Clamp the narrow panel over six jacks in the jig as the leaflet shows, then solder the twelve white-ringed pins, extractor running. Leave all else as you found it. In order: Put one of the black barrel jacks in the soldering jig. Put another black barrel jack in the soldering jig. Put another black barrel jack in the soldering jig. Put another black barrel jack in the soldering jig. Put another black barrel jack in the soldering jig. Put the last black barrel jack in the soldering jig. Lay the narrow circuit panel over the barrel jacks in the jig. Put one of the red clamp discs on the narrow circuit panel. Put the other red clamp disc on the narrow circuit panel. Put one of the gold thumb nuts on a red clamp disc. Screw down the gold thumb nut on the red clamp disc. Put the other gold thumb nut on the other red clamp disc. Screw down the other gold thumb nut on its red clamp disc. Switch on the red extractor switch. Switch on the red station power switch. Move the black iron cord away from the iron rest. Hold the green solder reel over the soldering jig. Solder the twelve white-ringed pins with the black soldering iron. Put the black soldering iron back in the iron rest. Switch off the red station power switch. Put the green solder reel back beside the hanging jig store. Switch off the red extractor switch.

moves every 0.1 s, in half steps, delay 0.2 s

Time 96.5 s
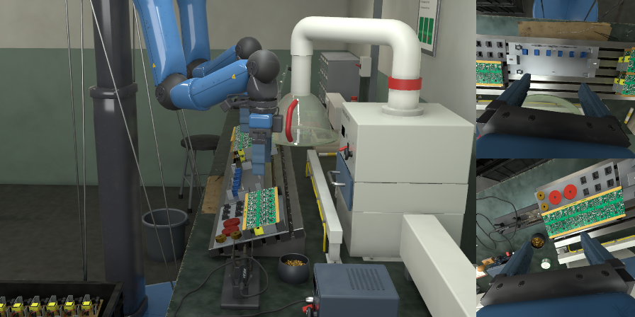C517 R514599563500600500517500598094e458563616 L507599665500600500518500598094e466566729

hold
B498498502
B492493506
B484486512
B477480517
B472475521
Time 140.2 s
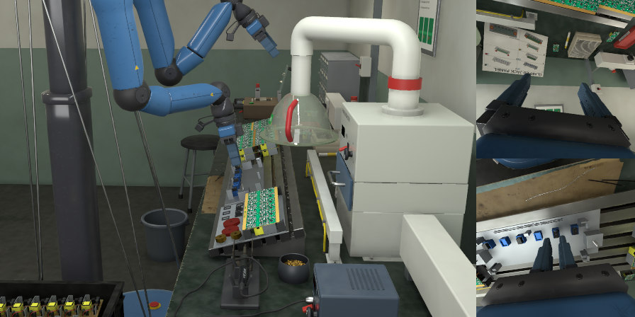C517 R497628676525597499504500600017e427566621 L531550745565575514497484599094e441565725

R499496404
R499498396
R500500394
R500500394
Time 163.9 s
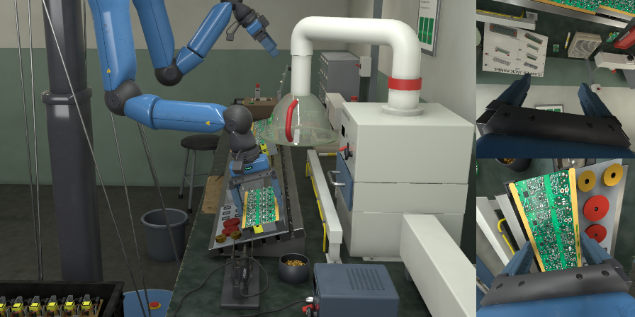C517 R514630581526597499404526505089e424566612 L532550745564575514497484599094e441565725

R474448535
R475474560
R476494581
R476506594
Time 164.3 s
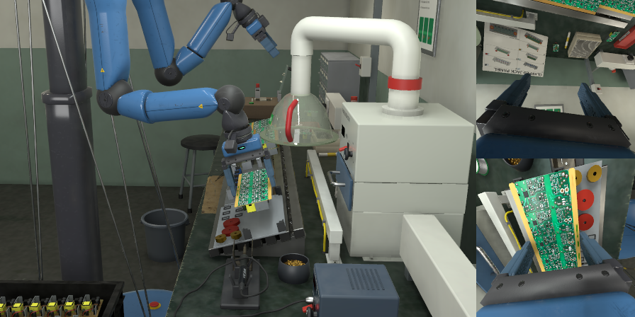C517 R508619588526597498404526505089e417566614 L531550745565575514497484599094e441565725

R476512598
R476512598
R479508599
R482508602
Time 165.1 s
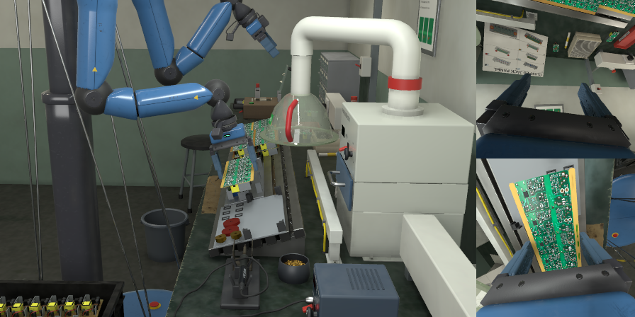C517 R500623631526596498404526505089e408566610 L531550745565575514497484599094e441565725

R506500598
R507502591
R510516569
R511528543
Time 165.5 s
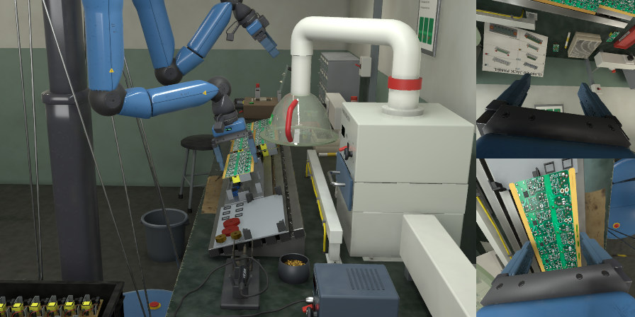C517 R501624652526596498404526505089e417566612 L531550745565575514497484599094e441565725

R509528520
R506522506
R504510501
hold
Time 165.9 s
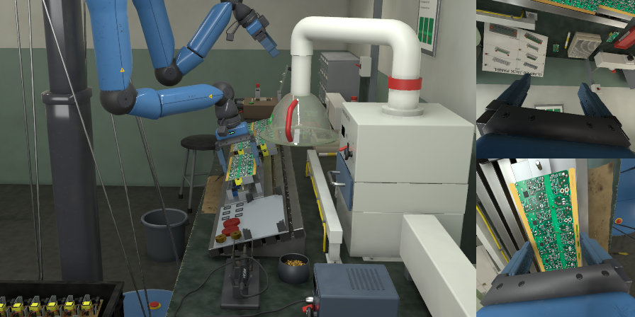C517 R503630658526597498404526505089e422566615 L531550745565575514497484599094e441565725

R500498500
hold
hold
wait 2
R502506499
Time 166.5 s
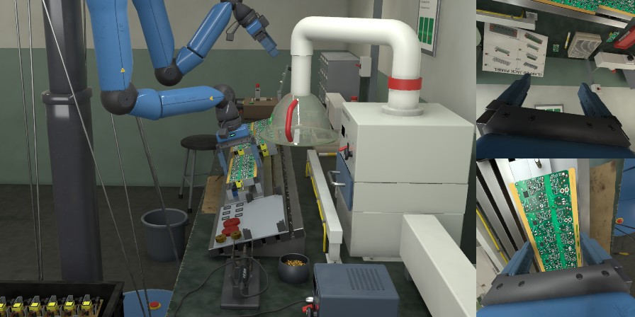C517 R503630658526597498404526505089e422566615 L531550745565575514497484599094e441565725

R504514501
R504518501
R504518501
R504516499
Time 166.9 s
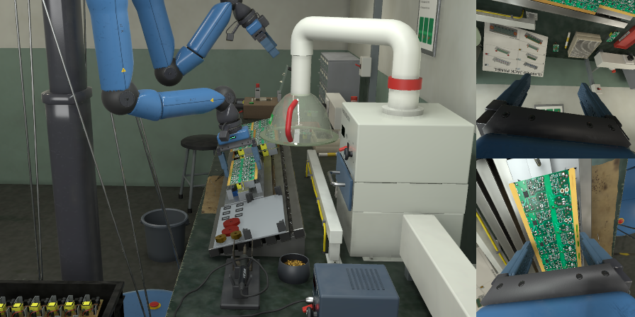C517 R504633658526597498404526505089e423566615 L531550745565575514497484599094e441565725

R502510499
R503508501
R503506501502500499500
hold
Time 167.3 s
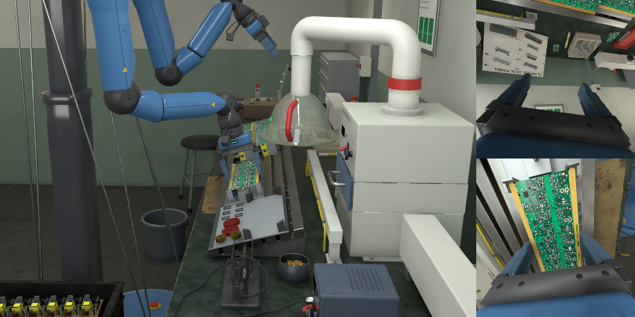C517 R505636658526597498404526504089e423566616 L531550745565575514497484599094e441565725

hold
hold
R500500500500500500500
hold
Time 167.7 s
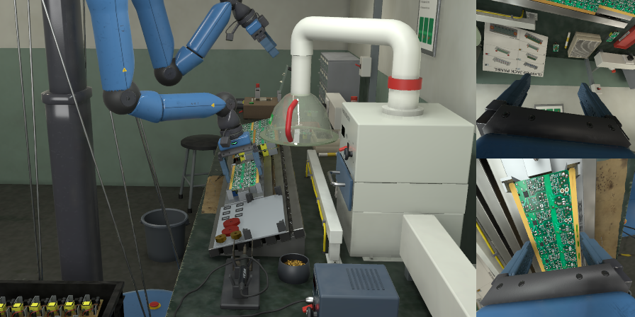C517 R505636658527596499404527504089e423566616 L531550745565575514497484599094e441565725

hold
hold
R500498500
hold
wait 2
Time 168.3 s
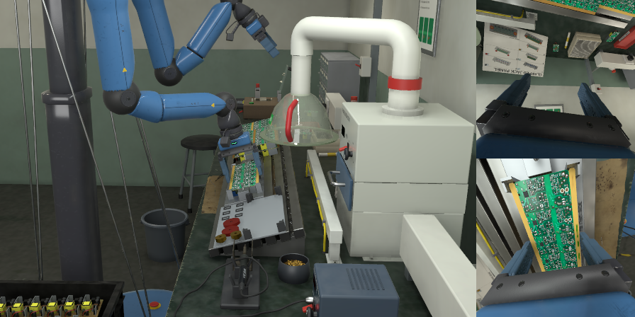C517 R505636658527596499404527504089e423566616 L531550745565575514497484599094e441565725

R500498500500500500510
R500500500
hold
hold
hold
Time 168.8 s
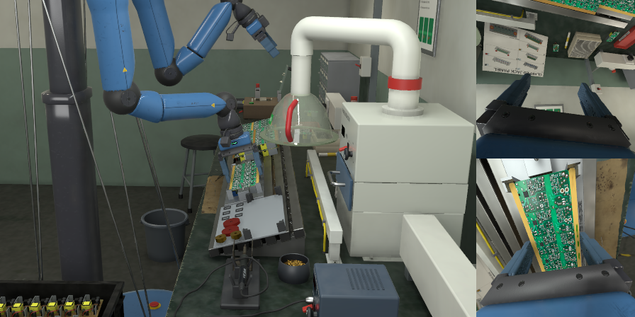C517 R505636658527596499404527504094e423566616 L531550745565575514497484599094e441565725

R496492501
R494480500501500502500
R489460498
R483442493
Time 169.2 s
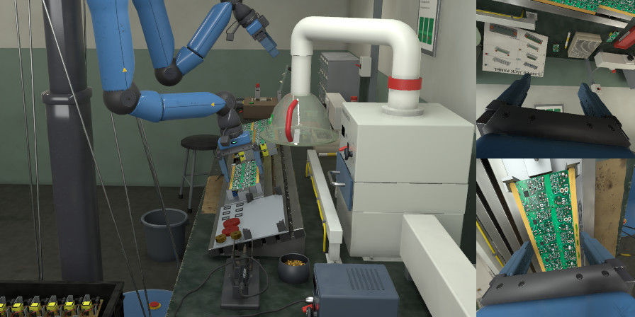C517 R504634658526597499404526504094e423566616 L531550745565575514497484599094e441565725

R480446475
R482468449
R484490421
R487502398
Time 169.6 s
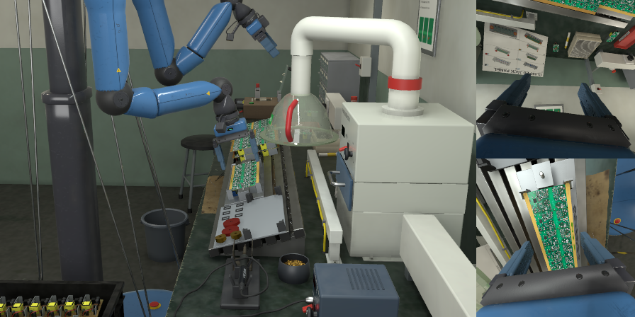C517 R501624653526597499404526504094e417566612 L531550745565575514497484599094e441565725

R484508387
R483510383
R484510385
R483510383
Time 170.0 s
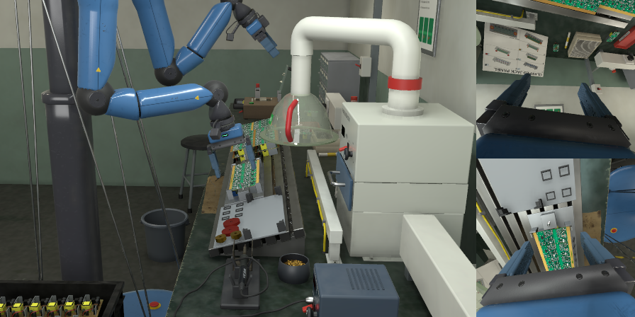C517 R498625629526597500403526504094e405565610 L531550745565575514498484599094e441565725

R485510382
R486510384
R485510388
R488510396498500501500
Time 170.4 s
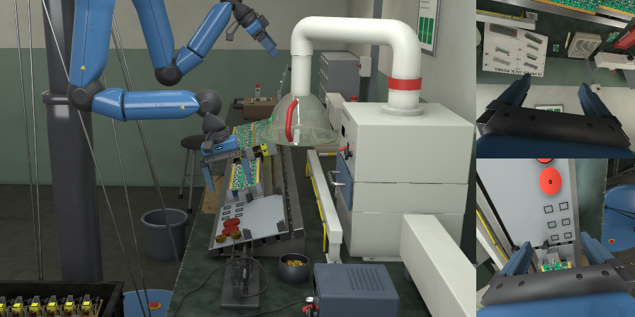C517 R494628600526597500404526504094e401564617 L531550745565575514497484599094e441565725

R494522419
R502536446
R506538470
R506530487
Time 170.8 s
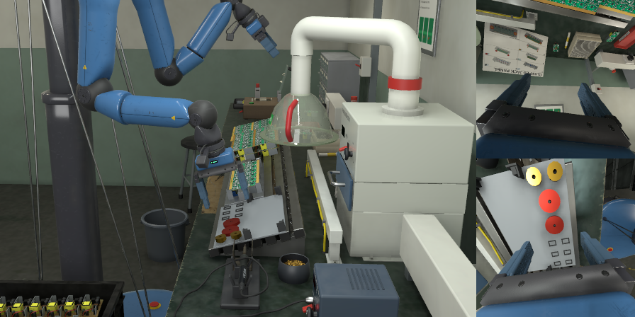C517 R493633585526597500403526504094e406565620 L531550745565575514497484599094e441565725

R504518499
hold
R500500500
hold
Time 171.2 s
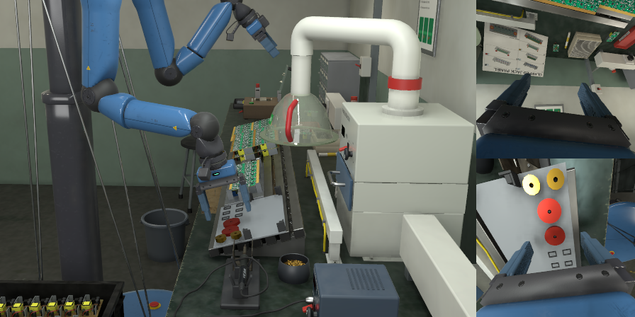C517 R494637584526597499403526504094e408566619 L531550745565575514497484599094e441565725

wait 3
R502506499500500500460
R504514499500500500460
R506520500500500500460
R508524499
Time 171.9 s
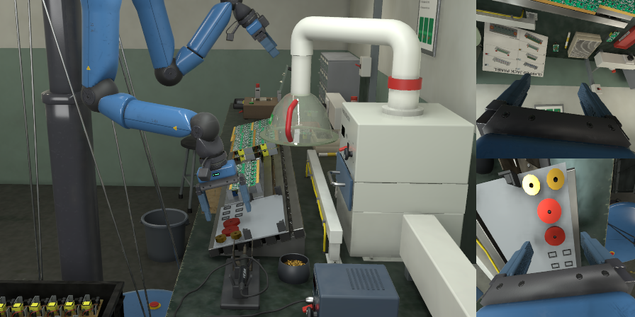C517 R494638584526597499403526504094e409566619 L531550745565575514497484599094e441565725

R506520500
R503512501500500500468
R500504500
hold
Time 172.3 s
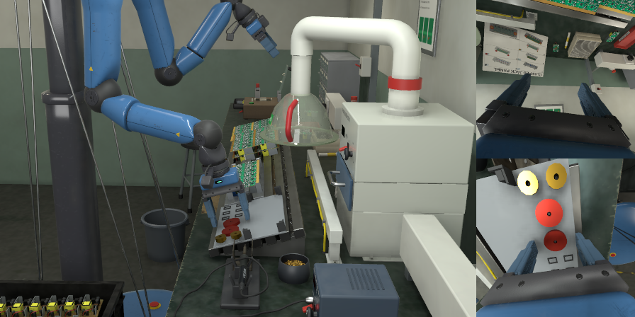C517 R496642584525597499403525504061e411566618 L531550745565575514497484599094e441565725

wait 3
R500500500500500500485
hold
R500500500
hold
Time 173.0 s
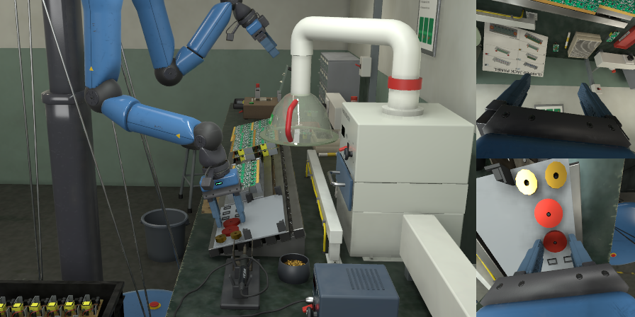C517 R496643584526597499403526504051e411566618 L531550745565575514497484599094e441565725

hold
hold
R498492501500500500492
R494476500
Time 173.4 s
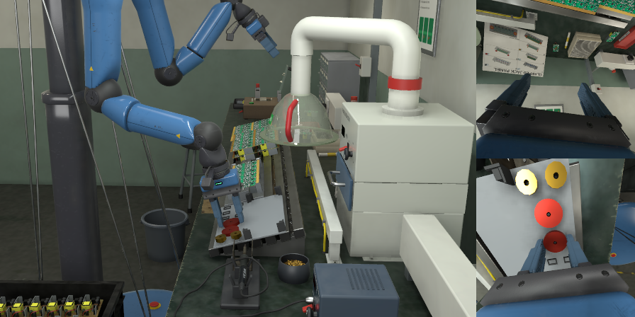C517 R496643584525597499403526504043e411566618 L531550745565575514497484599094e441565725

R487454500
R480430503
R481428518
R490448542
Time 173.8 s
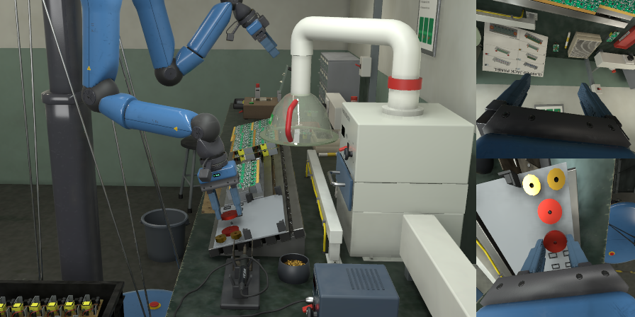C517 R493633584526597499403526504043e407565620 L531550745565575514497484599094e441565725

R502470570
R508488599
R512496617
R515500622
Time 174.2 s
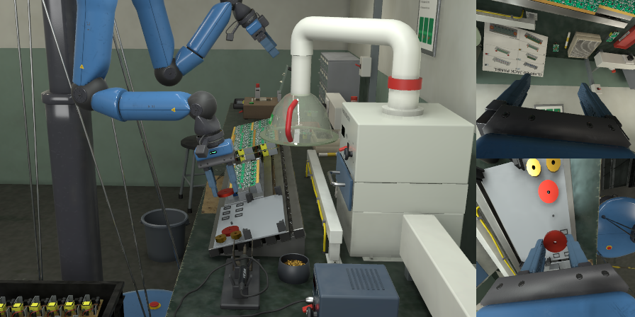C517 R493625599525597498403525504043e400564618 L531550745565575514497484599094e441565725

R515500624
R515498624
R513498625
R513500623
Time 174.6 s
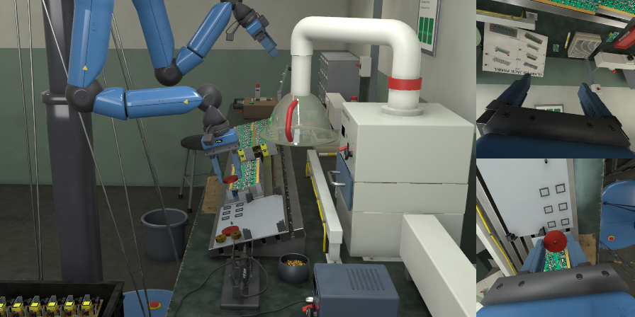C517 R495625626526597498403526504043e402565610 L531550745565575514497484599094e441565725

R513500625
R515498624
R515498624
R513498625
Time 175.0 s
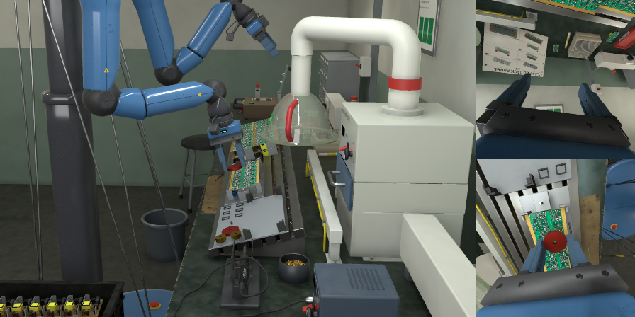C517 R498625653526597498403526504043e415566611 L531550745565575514497484599094e441565725

R513498625
R516498626
R515498624
R514498620
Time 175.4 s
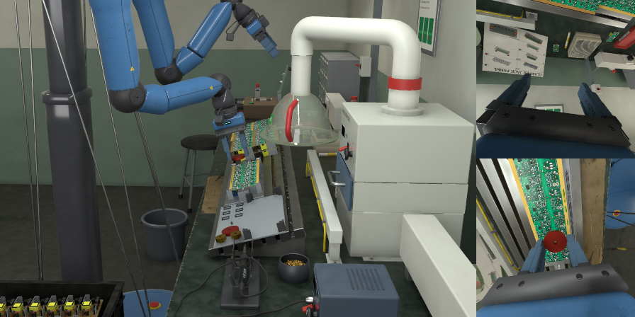C517 R501624680526597499403526504043e430565624 L531550745565575514497484599094e441565725

R513500606
R513506583
R511514553
R509520524
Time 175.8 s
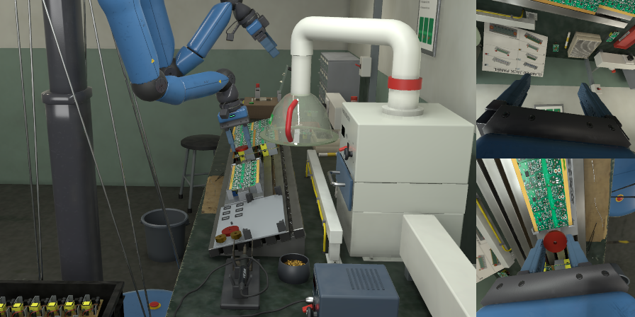C517 R504626704525597499403525504043e440560640 L531550745565575514497484599094e441565725

R505516507
R502508499499500498500
hold
hold
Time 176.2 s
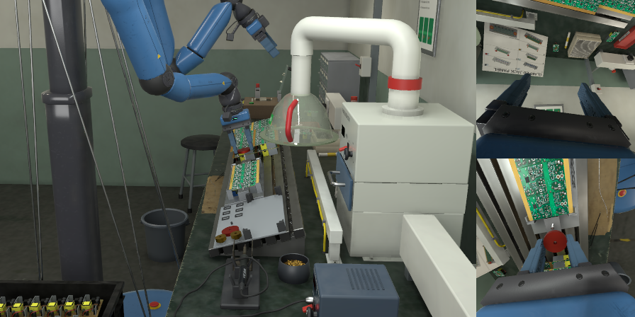C517 R504629706526597499403526504043e442558644 L531550745565575514497484599094e441565725

hold
hold
hold
hold
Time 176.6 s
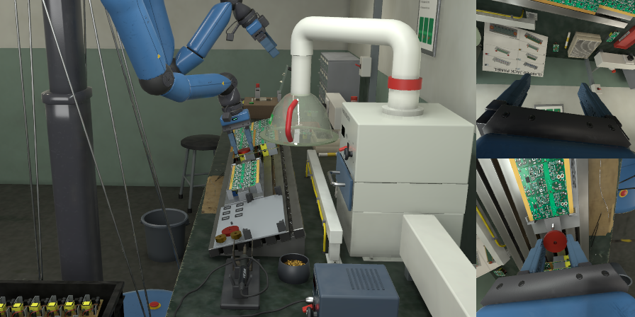C517 R505629706526597499404526504043e442558644 L531550745565575514497484599094e441565725

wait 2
R499498492
R498500484
R499502475
R501502472
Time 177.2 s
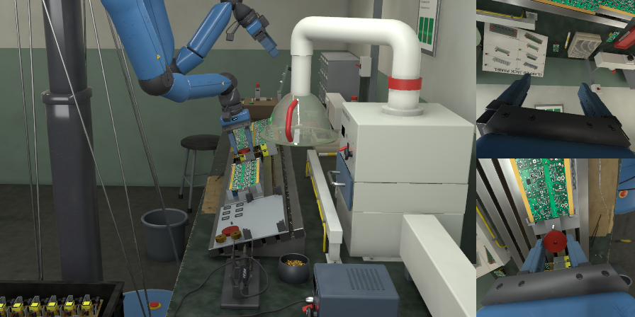C517 R504629704526597498404526504043e441559642 L531550745565575514497484599094e441565725

R501506480
R503514490
R506520498
R506524500
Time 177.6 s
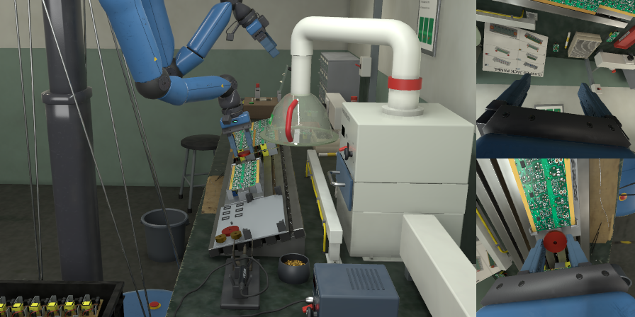C517 R505630700526597499404526504043e440560639 L531550745565575514497484599094e441565725

R504520501
R504514499
hold
hold
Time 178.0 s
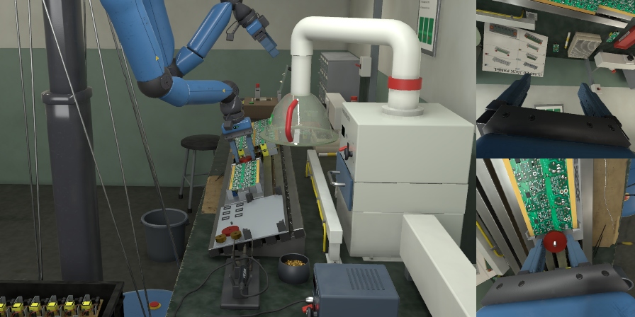C517 R506635700526597498404526504043e442559641 L531550745565575514497484599094e441565725

hold
hold
R500502500501500502510
hold
R500500500502500499500
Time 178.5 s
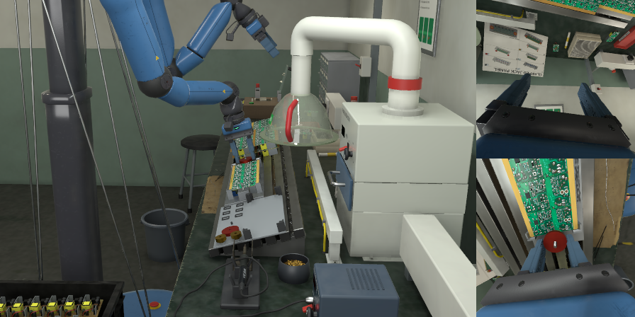C517 R506635700526597499403526504043e442559641 L531550745565575514497484599094e441565725

hold
hold
hold
R498492501
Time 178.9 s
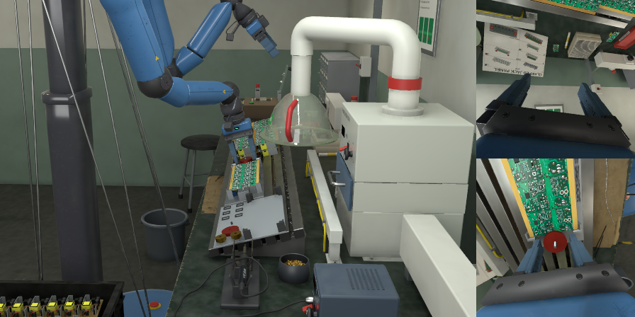C517 R506635700526597499403526504053e441560640 L531550745565575514497484599094e441565725

R494478500
R488462496
R483446489
R484452468
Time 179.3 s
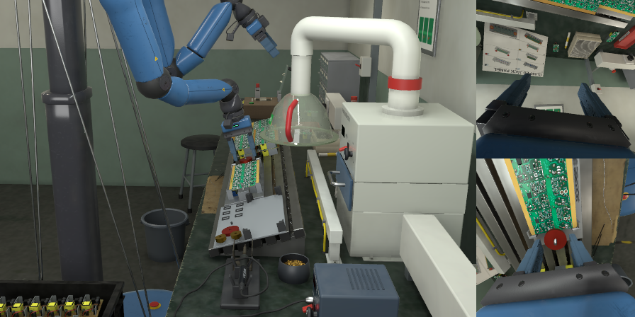C517 R505630700526597499403526504053e440561639 L531550745565575514497484599094e441565725

R485474435
R487494407
R490504389
R489506383
